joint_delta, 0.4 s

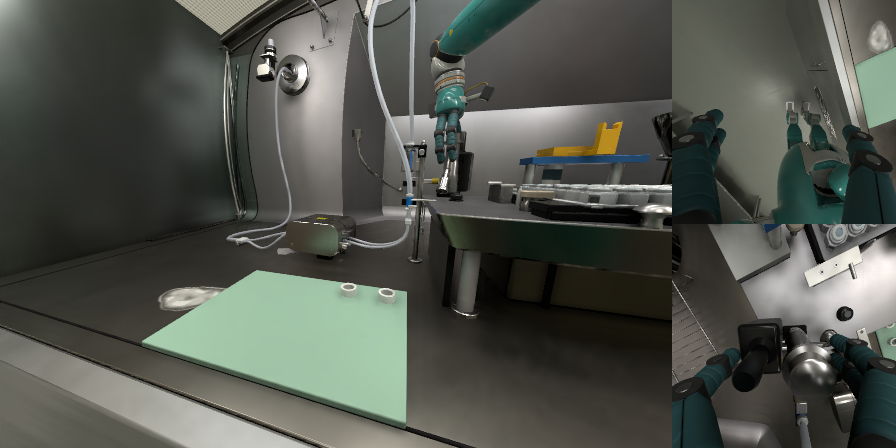R joints -41 141 7 43 -32 94 50, 366 -645 1136, -14 -2 -99, -10 100 0, 99, tips 0 -58 145, 12 58 146, -12 57 146. L joints 115 65 -60 94 -62 115 -26, 397 189 1249, 0 0 -100, 0 -100 0, 126, tips 0 75 145, 12 -74 147, -12 -74 147. Torso joints 482. Base. Head -45 12. Camera 174 -66 1092, 69 -69 -21, -71 -71 0

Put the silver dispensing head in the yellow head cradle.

R491504502491501503497478t500512500i500487500m500487500 B500500500
